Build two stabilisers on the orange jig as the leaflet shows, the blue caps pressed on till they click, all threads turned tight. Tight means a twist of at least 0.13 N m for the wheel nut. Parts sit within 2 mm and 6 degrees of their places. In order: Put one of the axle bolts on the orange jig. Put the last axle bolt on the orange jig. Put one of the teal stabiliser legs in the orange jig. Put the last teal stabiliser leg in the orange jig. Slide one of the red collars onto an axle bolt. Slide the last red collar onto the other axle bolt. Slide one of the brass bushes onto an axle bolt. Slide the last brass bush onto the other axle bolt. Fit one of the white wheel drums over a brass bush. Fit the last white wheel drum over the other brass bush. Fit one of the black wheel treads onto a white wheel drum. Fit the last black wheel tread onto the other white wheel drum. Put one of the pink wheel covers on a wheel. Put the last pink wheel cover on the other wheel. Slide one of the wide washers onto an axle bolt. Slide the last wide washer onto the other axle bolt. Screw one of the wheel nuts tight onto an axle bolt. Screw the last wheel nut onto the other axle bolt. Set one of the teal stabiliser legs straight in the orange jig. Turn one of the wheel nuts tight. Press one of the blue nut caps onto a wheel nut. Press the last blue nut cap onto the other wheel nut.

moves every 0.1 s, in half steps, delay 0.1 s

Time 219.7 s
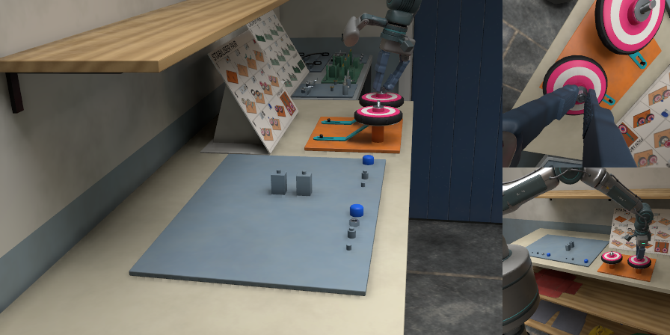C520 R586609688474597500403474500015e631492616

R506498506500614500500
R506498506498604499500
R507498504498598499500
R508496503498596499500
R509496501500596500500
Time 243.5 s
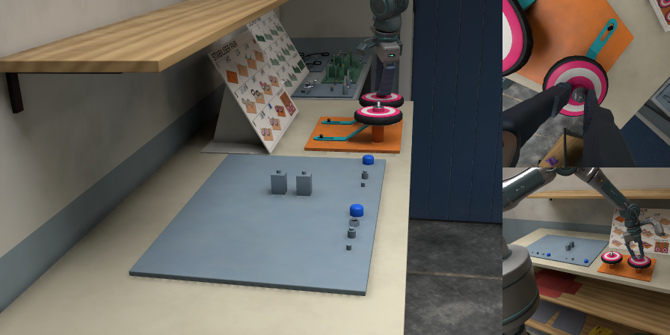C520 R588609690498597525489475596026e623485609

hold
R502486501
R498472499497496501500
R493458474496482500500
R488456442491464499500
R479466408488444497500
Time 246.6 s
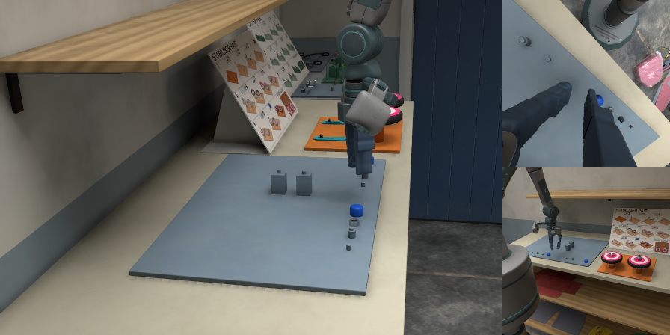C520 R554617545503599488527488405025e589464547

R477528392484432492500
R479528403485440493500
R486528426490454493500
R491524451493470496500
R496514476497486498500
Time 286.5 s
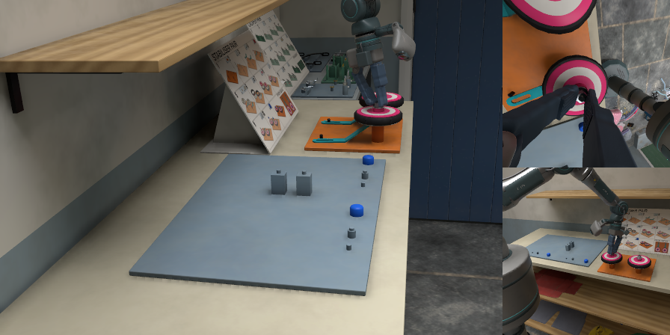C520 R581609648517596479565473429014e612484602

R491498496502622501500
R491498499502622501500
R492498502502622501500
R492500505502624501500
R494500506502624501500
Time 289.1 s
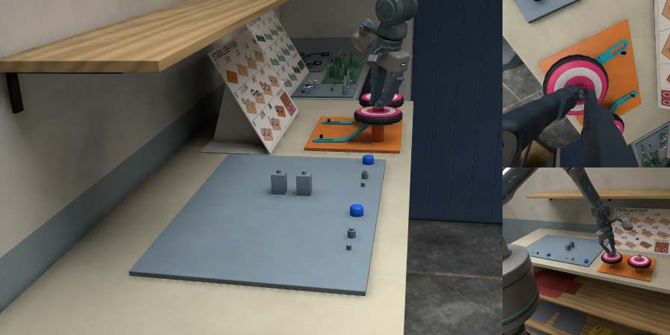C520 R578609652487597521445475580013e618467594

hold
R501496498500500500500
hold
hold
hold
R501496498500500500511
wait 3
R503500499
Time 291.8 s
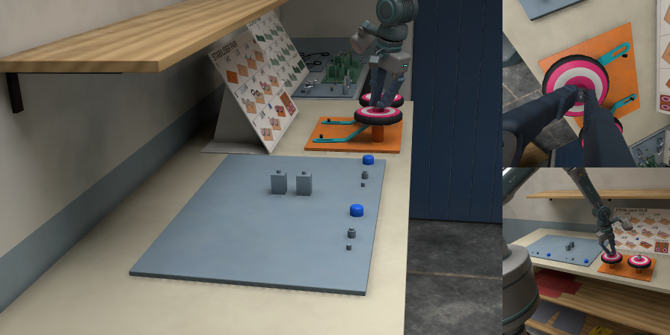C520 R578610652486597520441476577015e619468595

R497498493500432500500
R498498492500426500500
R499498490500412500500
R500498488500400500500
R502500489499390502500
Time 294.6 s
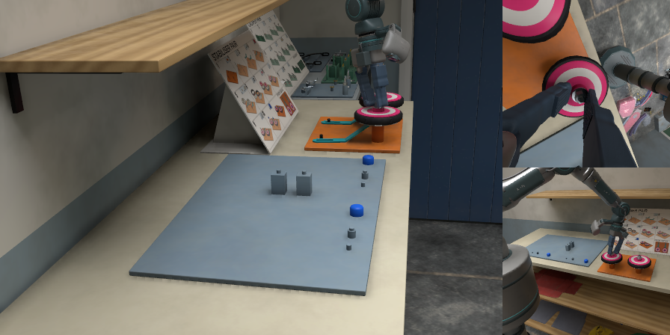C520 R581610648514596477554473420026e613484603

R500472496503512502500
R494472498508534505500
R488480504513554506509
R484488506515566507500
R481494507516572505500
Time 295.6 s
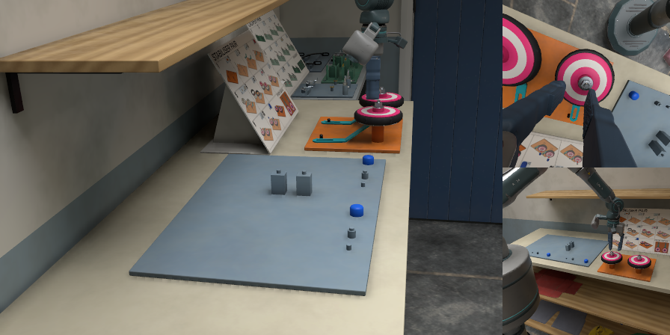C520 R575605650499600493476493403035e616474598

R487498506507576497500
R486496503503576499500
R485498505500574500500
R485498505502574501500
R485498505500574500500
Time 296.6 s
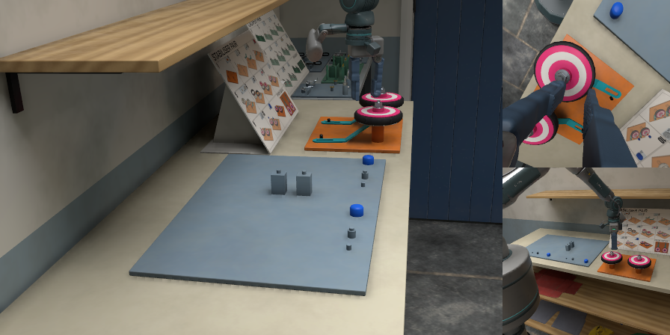C520 R566605653500600499400500498035e611477597

R483498504502574501500
R484498502503576499500
R486500503504574500500
R484500506509574501500
R486500507513574501500
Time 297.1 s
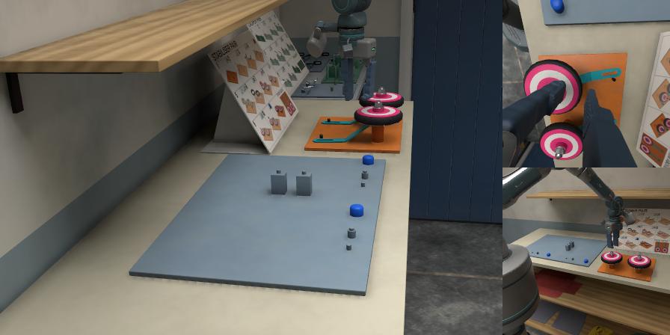C520 R562606654501600501419500559035e609479597

R485498505514574500500
R486498503514574497500
R487500506512574496500
R487504506510574492500
R490504505509574489500
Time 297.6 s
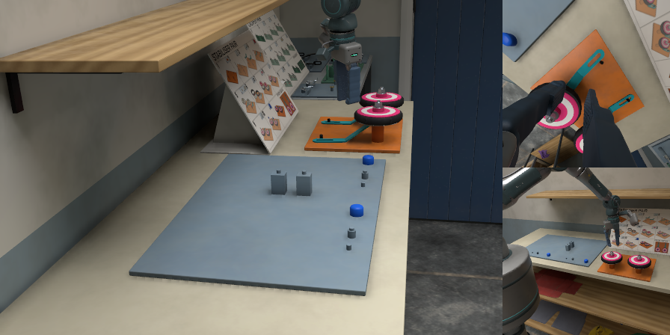C520 R558606656506599511470492595035e604482594

R493518503507558490500
R504542498503532495500
R514562497
R517566496
R514562497
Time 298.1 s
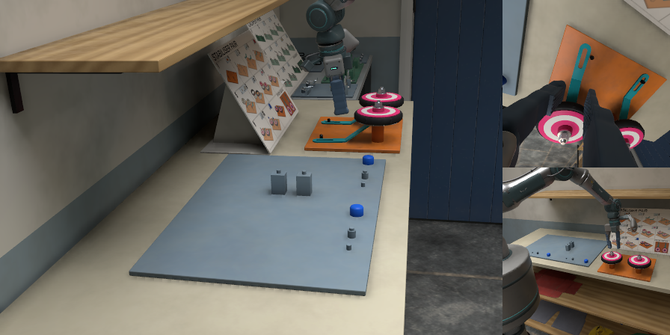C520 R557614657517598510509488599035e599492596

R512556496
R508538498
R507516497
hold
hold
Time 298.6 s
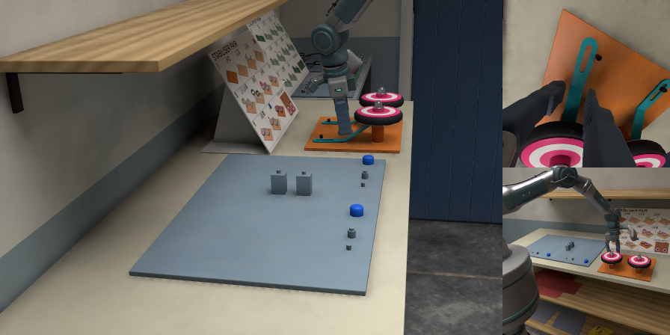C520 R559626657517598510509488599035e598499598

hold
R504508498
R507518497
R508524495
R505518496500498500500
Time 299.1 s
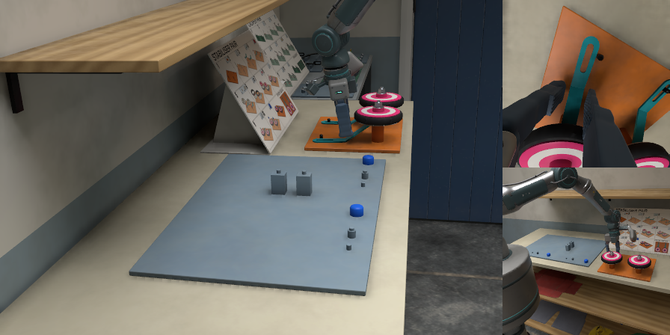C520 R560629656517598510509488599035e598500599

R504512493
R503508495
hold
R504500498
hold
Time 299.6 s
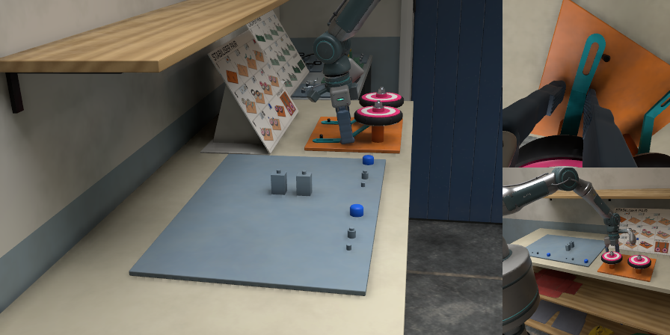C520 R560632656517598510508488599035e598503599

R502496497500500500484
hold
hold
hold
hold
hold
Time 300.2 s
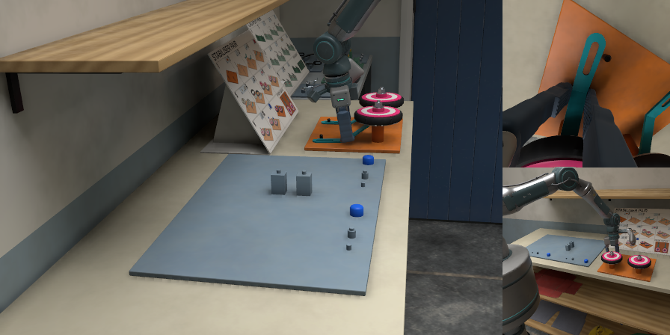C520 R560632655517598510508488599025e597502599

R503496499499500502493
R503496499499500502504
hold
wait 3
R501496498502500501500
R501494498502500504500
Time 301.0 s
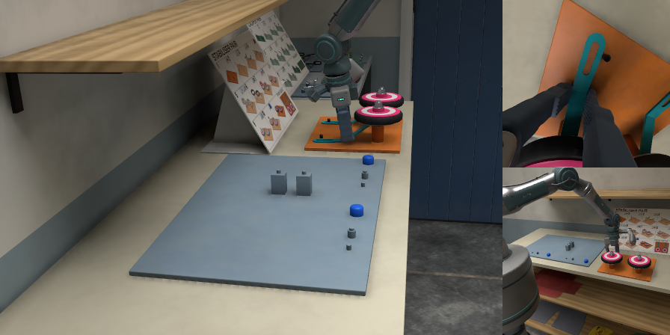C520 R560632655516598510508489599025e598502599

R499492497501500506500
R499490497500500507500
R498488499501500510500
R500488500501500510500
R501488498502500508500
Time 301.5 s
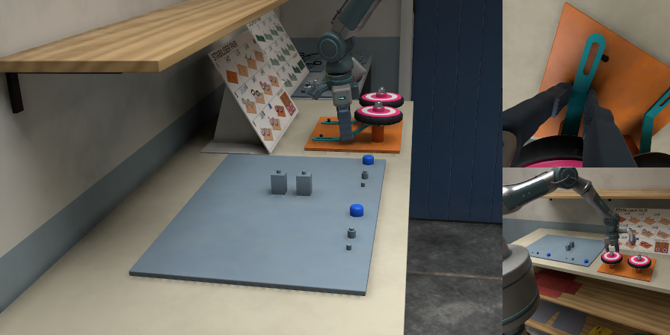C520 R560631656511599511509488599025e599499599

R501490498501500506500
R501492498500500504500
hold
hold
hold
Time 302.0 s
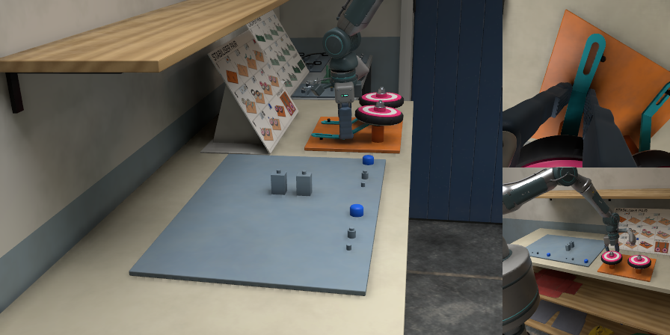C520 R559630656506599511510488599025e600497600

hold
R503494499500502500500
R503494502500506500500
R504494505500508500500
R504496505500510500500
R506496506500512500500
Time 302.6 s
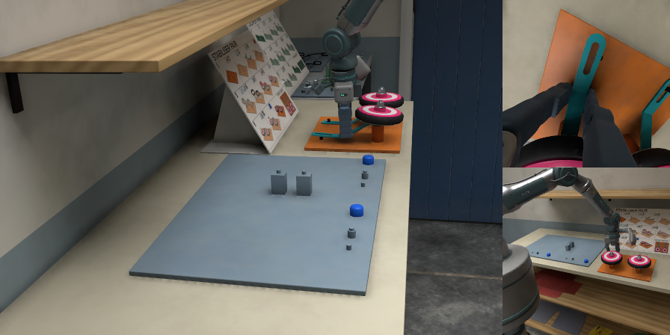C520 R560630656507599511513488599025e601497600

R506496506500510500500
R504496505500510500500
R503496502
hold
R504496498502500501500
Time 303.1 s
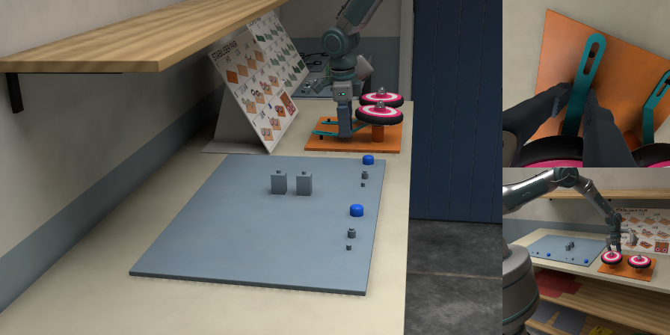C520 R560630658508599510521489597025e601499601

hold
hold
R501496498
hold
R501498498499500497500
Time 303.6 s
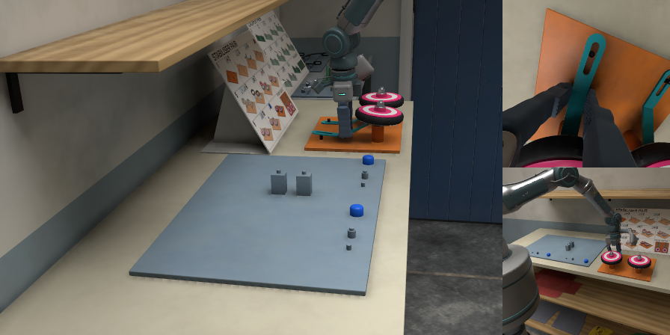C520 R560630658507599511521488597025e601498601

R504500498499500494500
R504502498498500492500
R505502496497500493500
R504502498499500494500
R506502499499500494500
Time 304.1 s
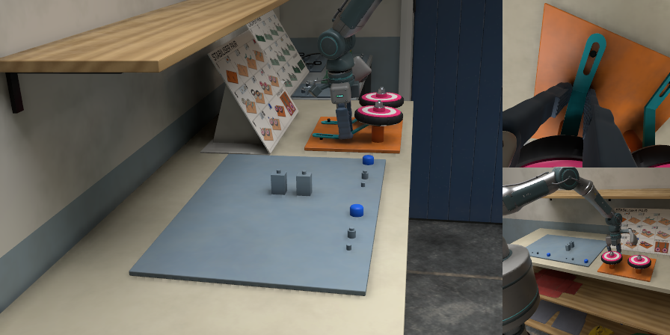C520 R561631658513599509520489597025e600501601

R506502499500500493500
R504502498499500494500
hold
hold
hold
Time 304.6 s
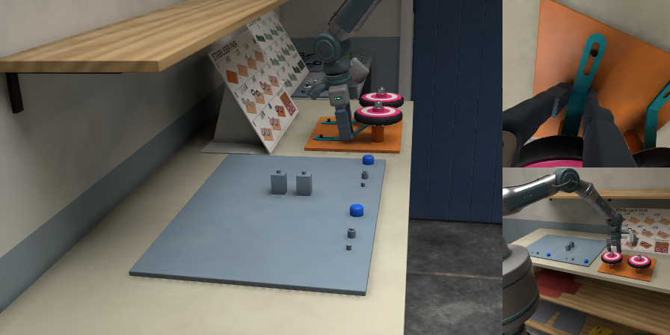C520 R561632658517598508520488597025e598504601

R504496498500500500510
R504496498500500500509
hold
hold
R500492500
R499484502
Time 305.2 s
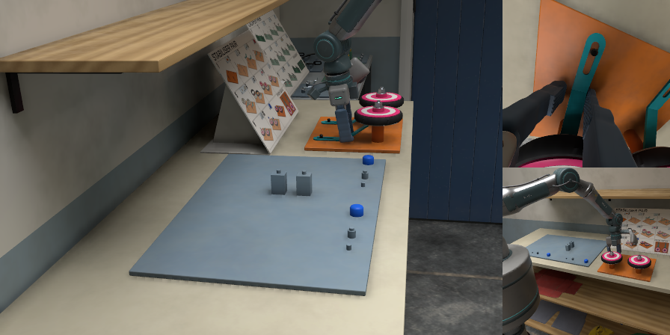C520 R561632658517598508520488597034e599504601

R495460504
R492432505
R488404504
R483390504
R487398501499488502500
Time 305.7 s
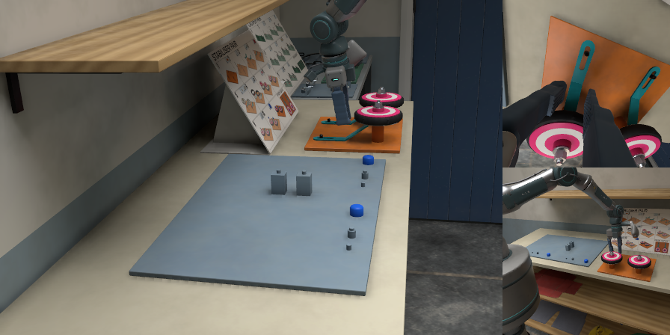C520 R559618659517598508520488597034e600497599

R497428498498466506500
R509462494496444507490
R514482493493430507500
R515492491490424508500
R518494490490424508500
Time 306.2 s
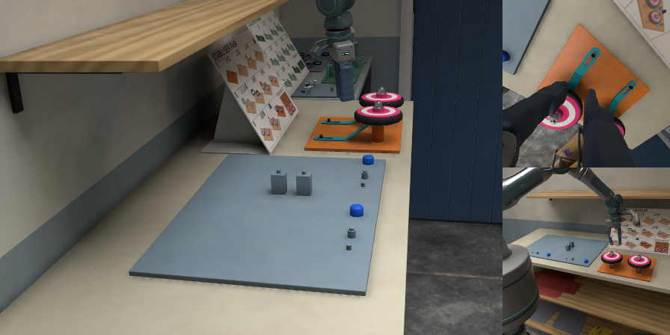C520 R559605659508599510480492598024e604484596

R516494489488424507500
R519494489488424504500
R519494489488422500500
R519494489491422499500
R518494490494422498500
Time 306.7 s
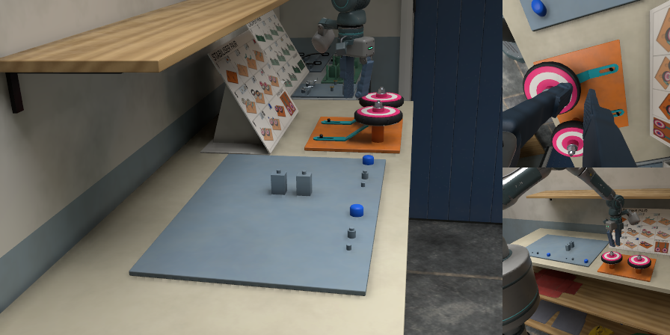C520 R563604656501600502424499565024e609480597

R518496490497424501500
R518494490499422502500
R521494490500422500500
R520494491500422500500
R518496490500424500500
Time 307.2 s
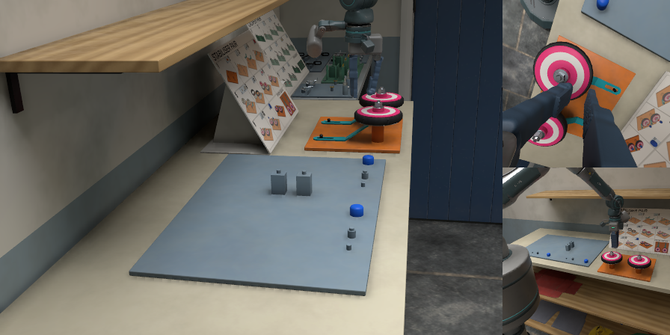C520 R566604655500600500400500510024e612477597

R518496490500424500500
R518496490500422500500
R520496491498422499500
R520496491498422499500
R520496491499422502500
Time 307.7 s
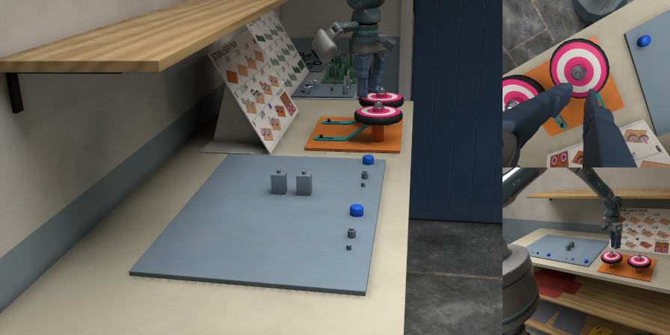C520 R571604653499600500416499445024e614474597

R518496490498422503500
R519496489495424504500
R516496489490424505500
R519496489485424505500
R519498489483424504500
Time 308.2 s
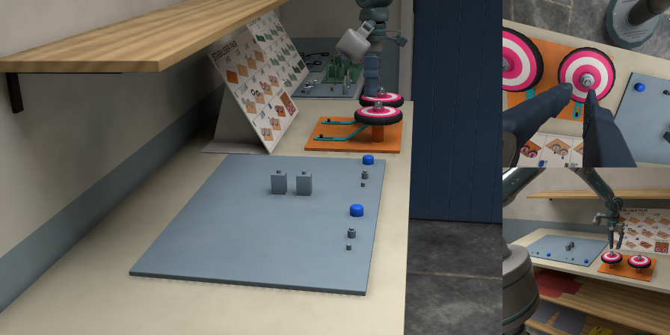C520 R575603651498600495468494405024e617473597

R520498487483424501500
R520498487483424496500
R522498488483426494500
R522502488484428492500
R518502490487444494500
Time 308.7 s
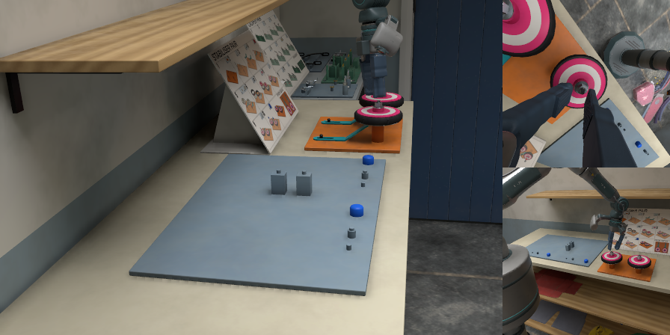C520 R580603648508598479538478410024e616477601

R510500492493470496500
hold
hold
R503498499
R503500499
R503514499
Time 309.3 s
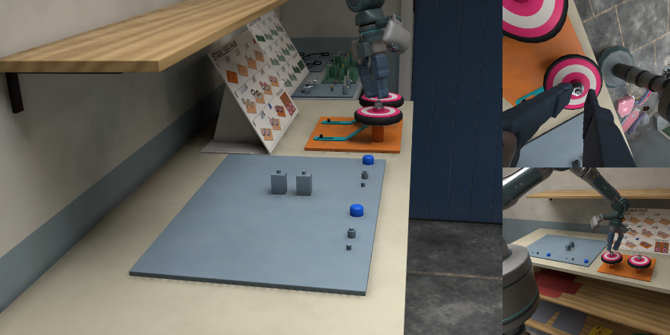C520 R581604647514596477554473420024e614480602

R501526498502498501500
R500528500
R500518500
R502508501
hold
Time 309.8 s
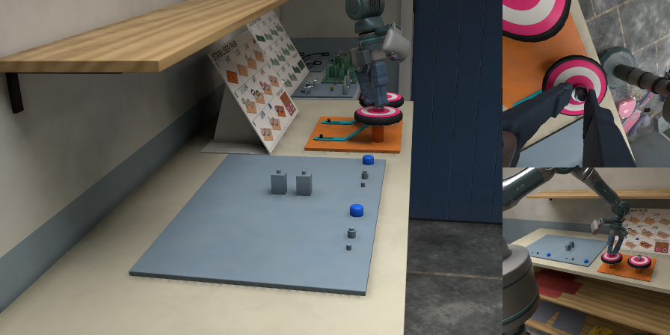C520 R581609647514596478555473421024e613484603

hold
R501496498500500500476
hold
hold
hold
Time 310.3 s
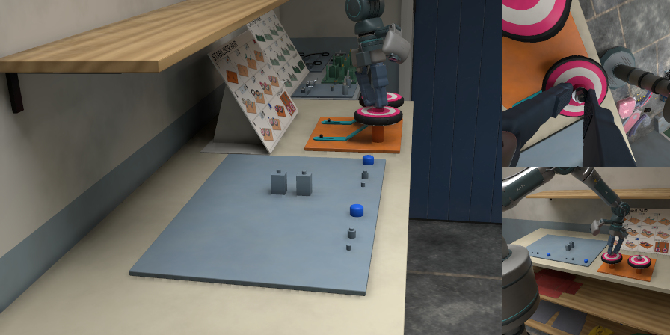C520 R581609648514596478555473421023e613484603

hold
hold
hold
hold
R499498497502526501500
R497498498502556501500
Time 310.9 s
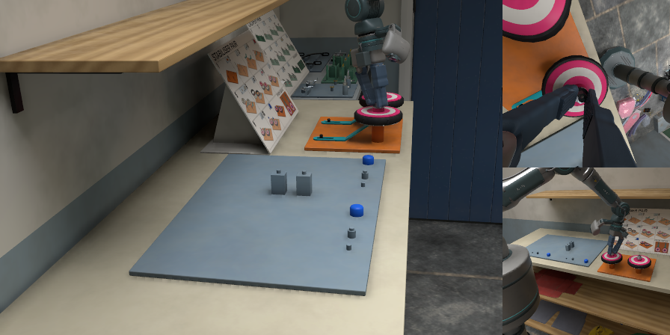C520 R581610647514596477554473420015e613484603

R495498497501586503500
R494498498501602503500
R493498500500610500500
R492498502500612500500
R493498503500612500500
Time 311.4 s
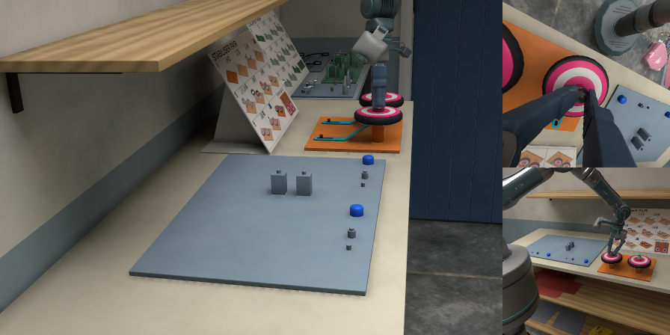C520 R579610647494596474480473406015e618482605

R495498504502612501500
R497498505500612500500
R497498508500614500500
R497498508501614498500
R500498507501612498500
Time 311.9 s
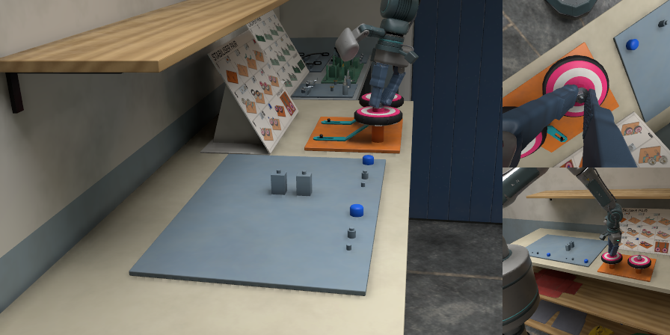C520 R577610649476597490410474465015e623474603

R502498508501608498500
R505498508500604500500
R504498505503580499500
R503498502503550499500
R503498502501530498500
